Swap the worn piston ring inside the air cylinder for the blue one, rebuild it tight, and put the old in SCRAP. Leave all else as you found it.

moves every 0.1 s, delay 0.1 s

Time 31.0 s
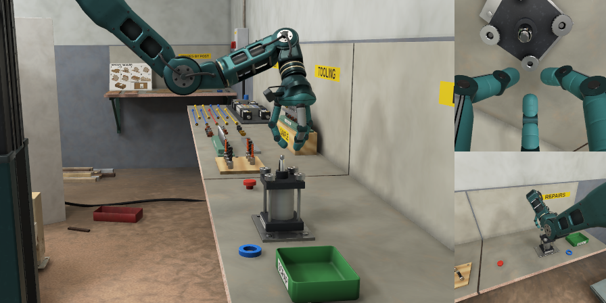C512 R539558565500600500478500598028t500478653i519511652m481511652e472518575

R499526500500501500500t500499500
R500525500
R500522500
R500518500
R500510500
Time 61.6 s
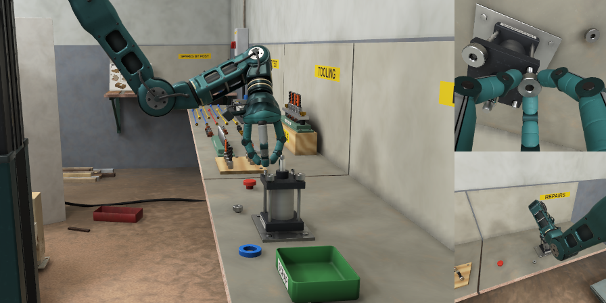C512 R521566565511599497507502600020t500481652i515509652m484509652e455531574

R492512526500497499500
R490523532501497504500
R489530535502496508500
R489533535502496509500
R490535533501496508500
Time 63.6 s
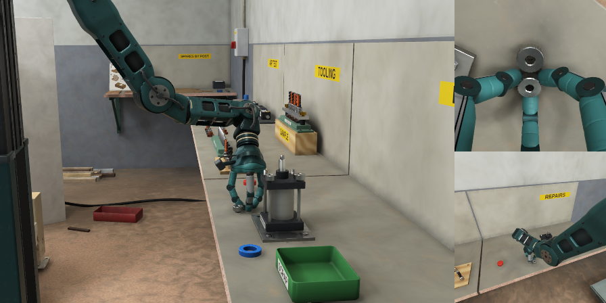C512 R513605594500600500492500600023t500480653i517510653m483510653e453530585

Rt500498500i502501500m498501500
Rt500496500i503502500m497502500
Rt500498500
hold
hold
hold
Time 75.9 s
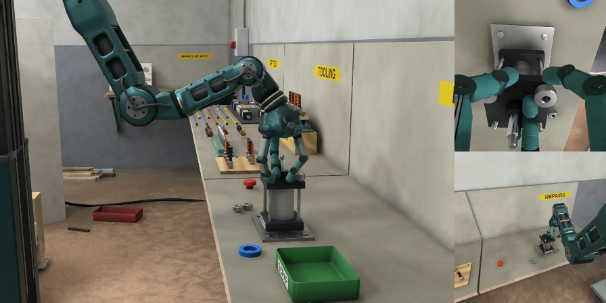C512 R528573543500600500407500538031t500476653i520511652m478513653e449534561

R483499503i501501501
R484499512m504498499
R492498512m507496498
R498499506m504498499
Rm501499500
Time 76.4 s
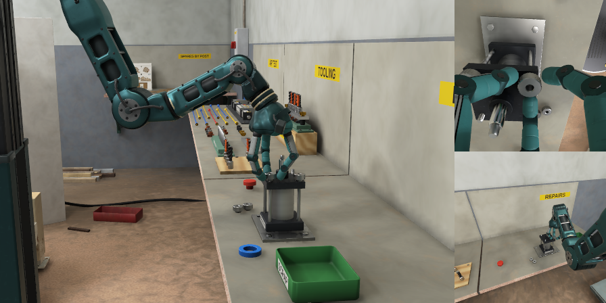C512 R523572547500600500407500538031t500476653i520512653m480512652e445536562

hold
R500500501
hold
Rt500504500i497498500m503498500
Rt500505500i495497500m505497500
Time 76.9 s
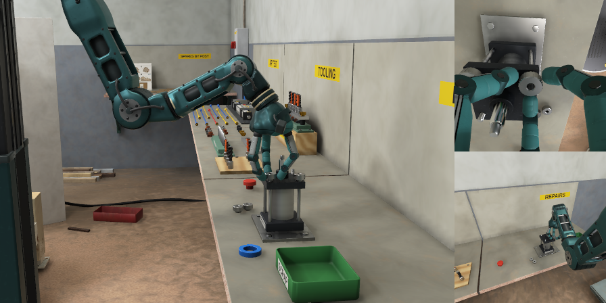C512 R523572547500600500407500538030t500477653i520512653m480511653e445536563

Rt500505500
Ri495497500m505497500
Rt500502499i497498499m503498499
Rt500506497i492495496m508496496
Rt500510495i487492492m512493492
Rt500512495i485491492m514492492
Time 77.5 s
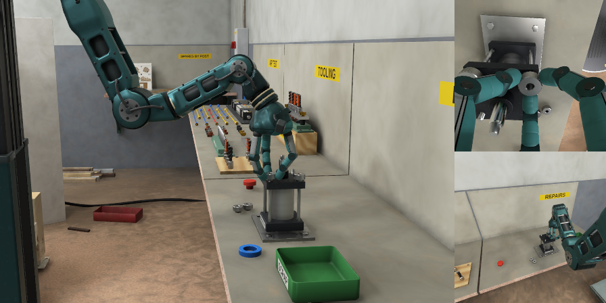C512 R523572547500600500407500538022t500480653i517510653m484509653e445536563

hold
Rt500508497i490494495m508495496
hold
hold
R500493500
R500485500500501500500
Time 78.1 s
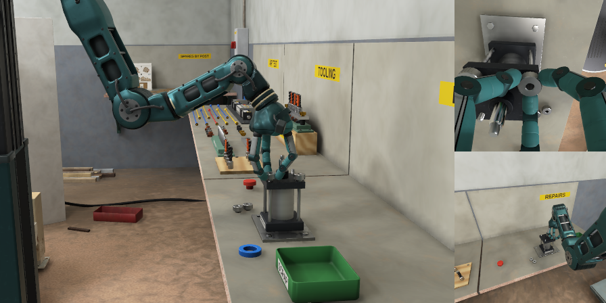C512 R523572547500600500407500538021t500480653i516510653m485509652e445536562

R497480502500505500500
R491483505500509500500
R481500510500512500500
R472521514500514501500
R468536515500513501500
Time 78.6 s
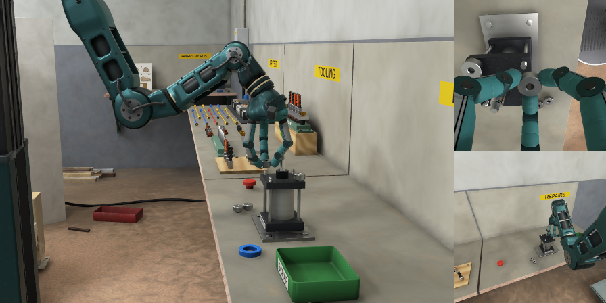C512 R518567550500600500414500551021t500480653i516510653m485509652e440538565

R470543514500512500500
R474547513500512500500
R479550510500512500500
R486549507500511500500
R491545505500510500500t500509496i490493494m509494496
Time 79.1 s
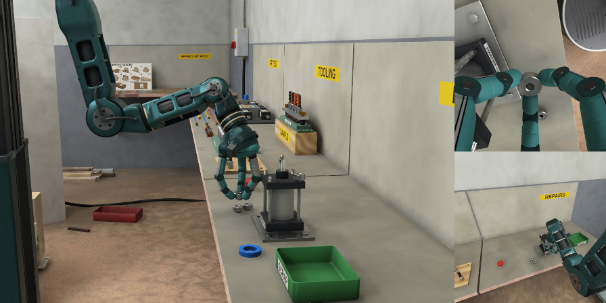C512 R504591557500600500428500569021t500480653i516510653m485509652e425542568

R495534502500508500500t500510495i488492493m510494495
R499522501500504500500t500511495i487491492m511493494
R500510500t500511495i486491492m512492493
R500503500i486491492m513492493
Ri486490493m512492494
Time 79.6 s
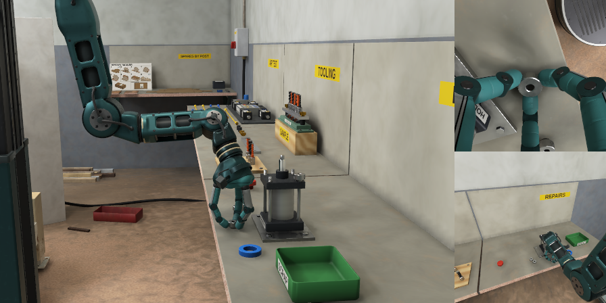C512 R502604558500600500434500575021t500481652i516509652m485509652e425542568

Ri487490493m512492494
Rt500508497i490493495m509494496
Rt500503499i496497499m503498499
R500500500t500499500i501500500m499500500
Rt500499500
Rt500498500i501501500m499501500
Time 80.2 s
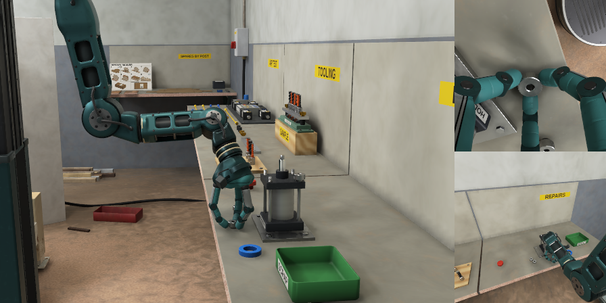C512 R502604558500600500434500575023t500480652i518510653m483510653e425542568

Rt500498500i502501500m498501500
Rt500497500
Ri502501499
Rt500499500m498501500
Ri501501500m498501500
hold
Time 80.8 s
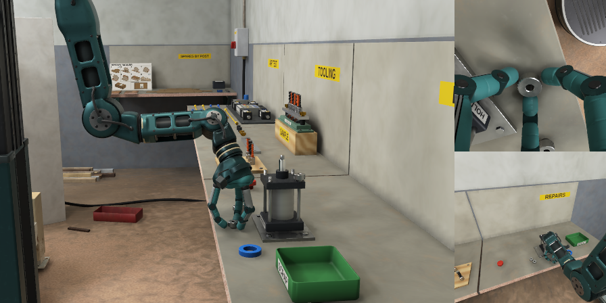C512 R502605558500600500434500575030t500476653i520512652m480511653e425542568

hold
R500497500
R500488500
R500477500
R502464499500499500500
R505454499500498500500
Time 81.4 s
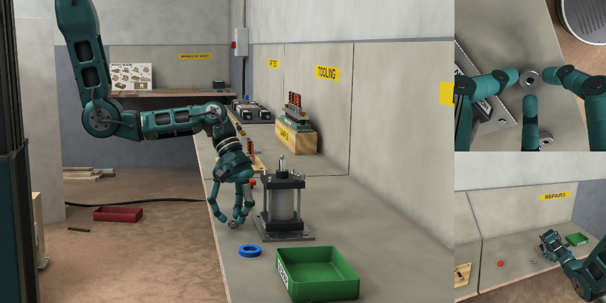C512 R502598558500600500434500575031t500476653i521512653m480512653e425542568

R509450498500498500500
R513450497500498501500
R519452496500497501500
R524455495500497500500
R530460493500497500500
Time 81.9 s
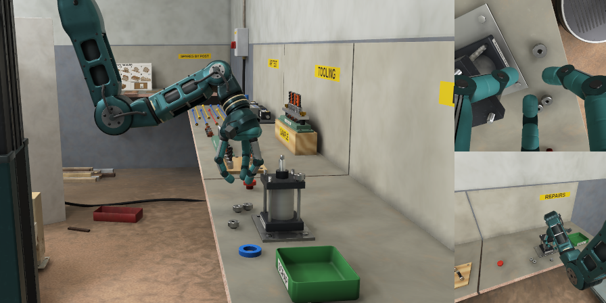C512 R509571556500600500431500572031t500476653i521512653m480512653e438539568

R536465492500497500500
R541472491500497500500
R544480490500497500500
R541494490500497500500
R536508492500497500500
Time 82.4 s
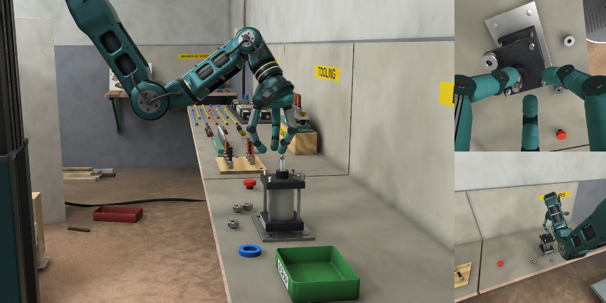C512 R530556551500600500427500568031t500476653i521512653m480512653e460528565

R526524494500497499500
R516536496500498499500
R507536498500498499500
R502527500
R500515501
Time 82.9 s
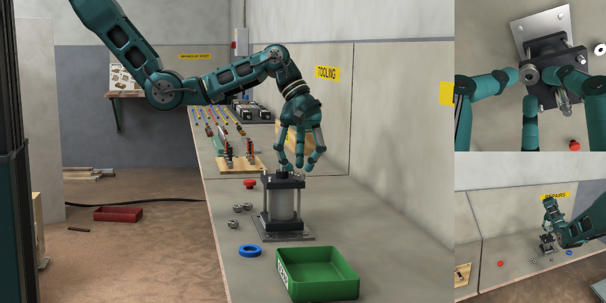C512 R540570548499600500424499565031t500476653i521512653m480512653e462526564

hold
hold
hold
R493500505
R488500511
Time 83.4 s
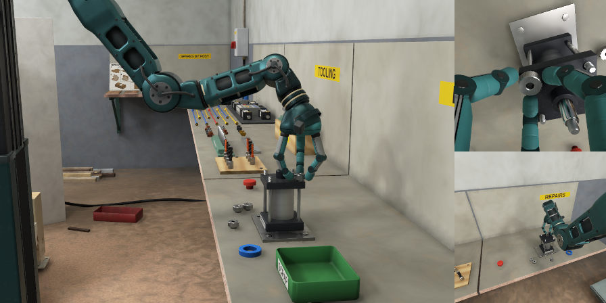C512 R539572549500600500424500565031t500476653i521512653m480512653e461527564

R495500513
R504501512
R512501511t500509497
R515501508t500509497
R513500496t500504499
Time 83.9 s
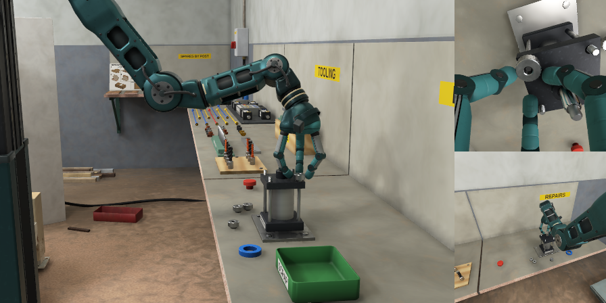C512 R542573554500600500424500565030t500477652i521512653m480512653e464525567

R509500484t500499500
R509499477t500498501
R511499471
R507499473i490494497
R497501480i488493496
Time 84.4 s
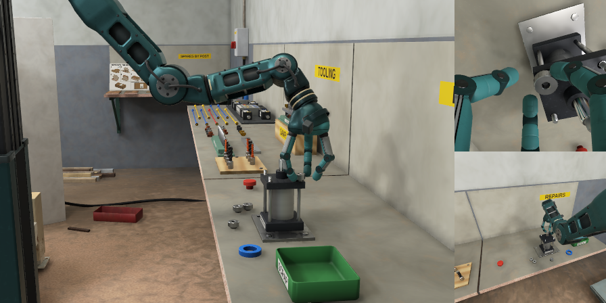C512 R545572545500600500424500565033t500476652i524514653m480512653e467523562

R485501494i495497498
R479499504i499500500
R474499506i502501501
R470501503
R481500505m508495497
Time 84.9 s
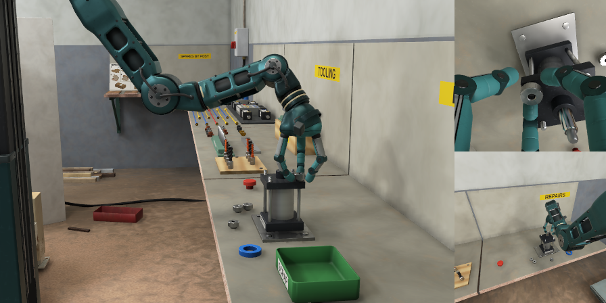C512 R536572545500600500424500565035t500476652i520511652m474515654e458529563

R495500511m508495497
R505501516m503498499
R508502518
R511501518m498501501
R513501518m498501501
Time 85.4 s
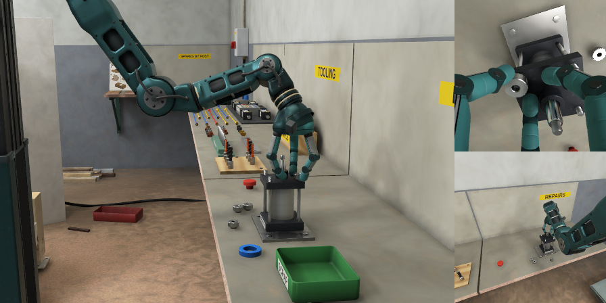C512 R538572550500600499424501565034t500469654i520512652m481511652e459529565

R514501515t500509498
R515500509t500509497
R513499494t500503499
R509500482t500499500
R508499476
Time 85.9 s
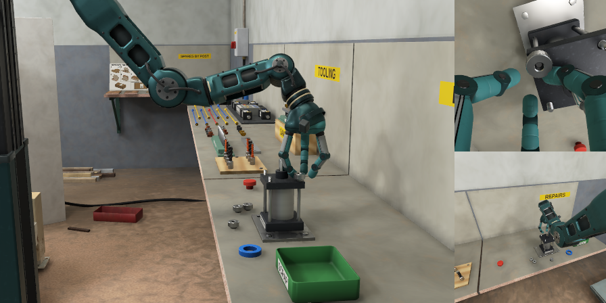C512 R543573554499600501424499565031t500478652i522513653m480512652e465524566

R511499470
R508500471i492495497
R497501479i489494496
R485501494i495497498
R479499506i499500500
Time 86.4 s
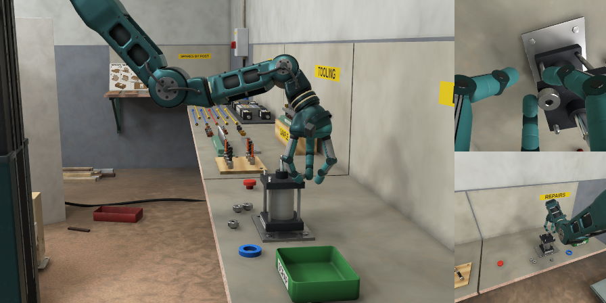C512 R544573542501600500424500565030t500477652i519511651m480512653e464525561

R474499508
R469501504
R480500505m508496497
R495500511m507496497
R505501516m502499499
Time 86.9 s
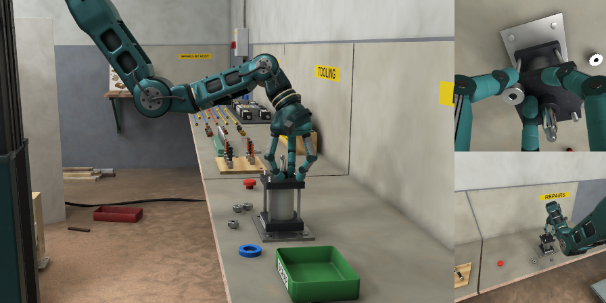C512 R534572547501600500424501565029t500477652i520511652m481511652e457530564

R508502517
R511501518
R513501518
R514501515t500509498
R515500509t500509497
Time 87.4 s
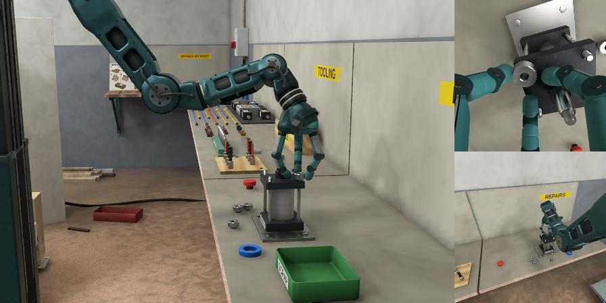C512 R541573554500600500424500565031t500475653i520511652m480511652e462527566

R513499494t500503499
R508500484t500499500
R504500484
R504499485
hold
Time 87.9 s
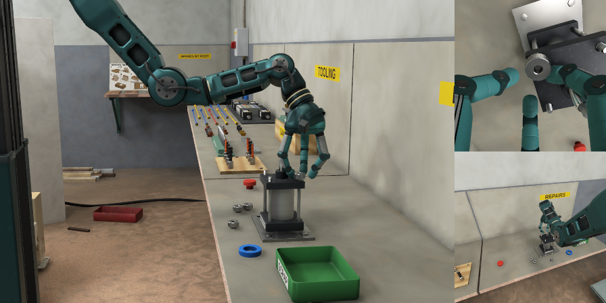C512 R543572553499600500424499565034t500477652i526515654m480511652e465524565

hold
Ri491495498
R504499501i489494497
R505499499i488493496
R510499490i486492496
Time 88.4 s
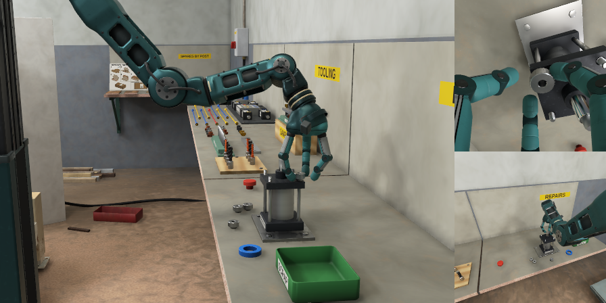C512 R544573549499600500424499565036t500477652i528516655m480511652e466524564

R509499484i485491495
R501500483i484491494
R490501489i487492495
R481500497i500500501
R477499503i506504503
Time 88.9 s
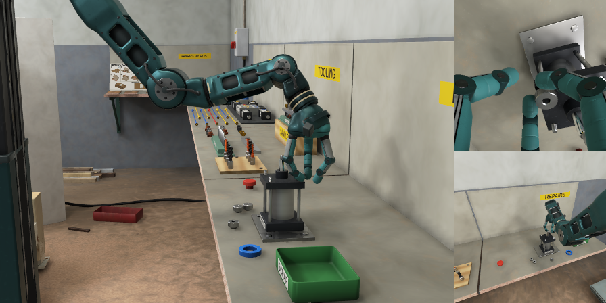C512 R543572543501600500424501565027t500477652i513507649m477513653e463526562

R471501503i508505503
R476501503
R489499508m509495497
R501500515m505497499
R507502517m501499500
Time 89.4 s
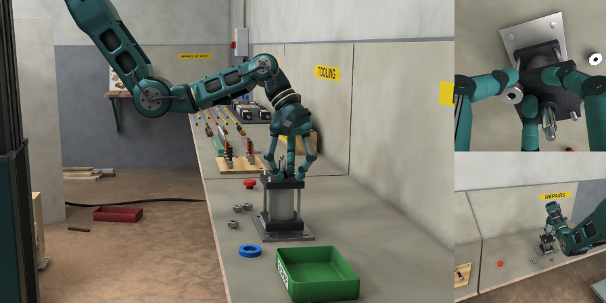C512 R535572548500600500424501565029t500476652i520512652m482510651e457530564

R510502517m498501501
R512500518m498501501
R513500517t500507498
R515501513t500509497
R514500502t500507498
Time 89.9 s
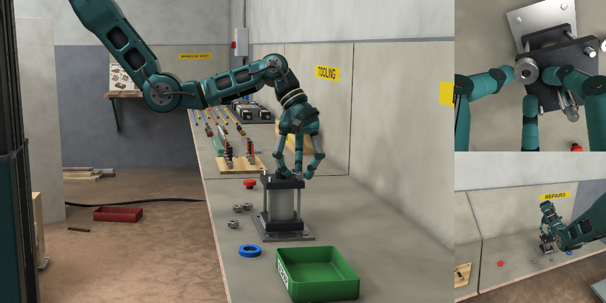C512 R541573555500600500424500565031t500476652i521512652m480512653e463526567

R511499488t500501500
R508500479t500499501
R510499474t500498501
R510499472i493496498
R503500477t500499500i489494497
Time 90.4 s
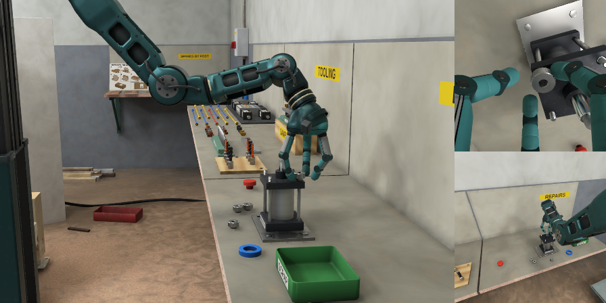C512 R545572546500600500424500565035t500477652i526515654m480512653e467523563

R491501487i491495497
R481500500i498499499
R477499506i501500500
R471501505i502501501
R475501503m507496497
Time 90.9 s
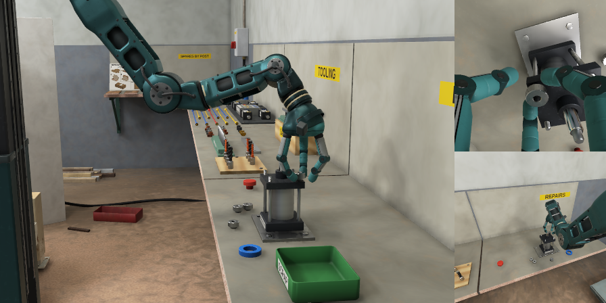C512 R538573545501600500424500565036t500476652i520511652m473516655e459528562

R488500508m509495497
R500500514
R507501517m501500500
R510501518
R512501519m498501501
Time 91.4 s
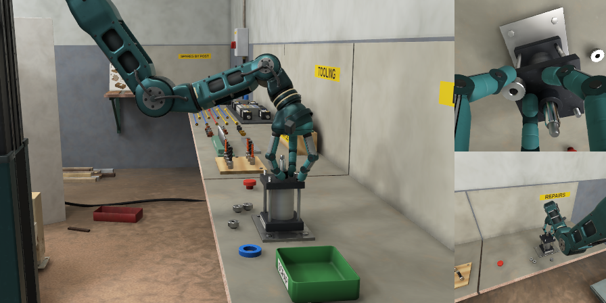C512 R537572550500600499424501565034t500470654i520512652m481511652e459529565

R513501517t500508498
R515500512t500510497
R514500501t500507498
R511500488t500501500
R508500479t500498501
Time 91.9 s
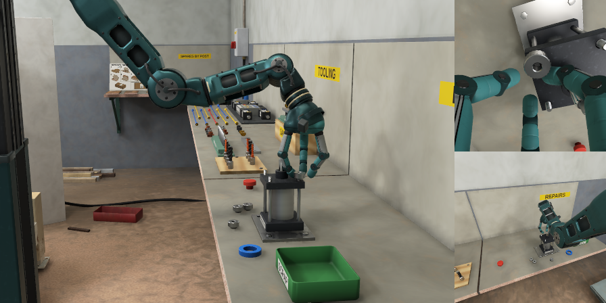C512 R543573554499600501424499565030t500479652i522513653m480512652e465524566

R510499473
R510499471i494496498
R503500477i489494497
R491501487
R481500500i498499499
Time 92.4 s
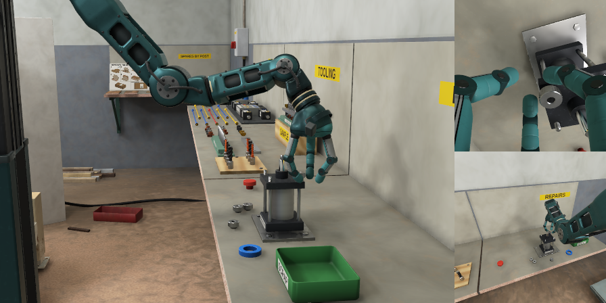C512 R544573542500600500424499565030t500476653i520511652m480512652e465524561

R481498506i501500500
R485501504m502499499
Rm507496498
Rm508495497
Rm510494497
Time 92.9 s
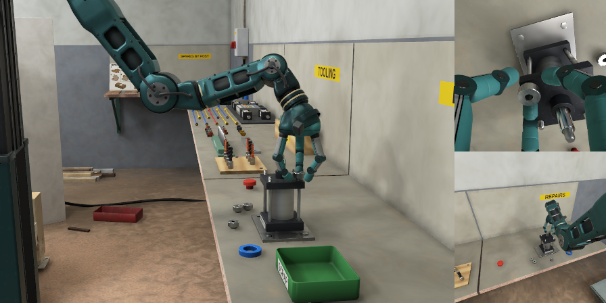C512 R539572545501600500424500565036t500476653i520512652m472516655e461527562

Rm512493496
R498500498m514492495
R490500497m515492495
R483500498m515491494
R487500504m515491494
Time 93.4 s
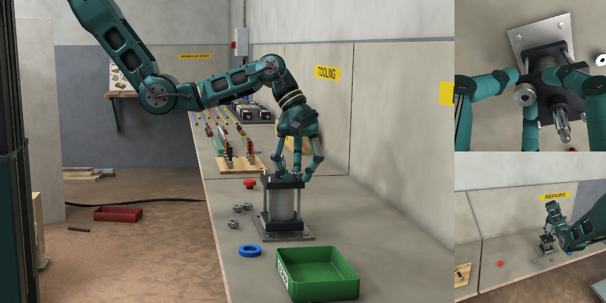C512 R536573545500600500424500564032t500476653i520512652m478513653e458529563

R497500511m512493495
R505500516m502499499
R508500517m494504503
R510501517m492505504
R512501517t500507498m492505504
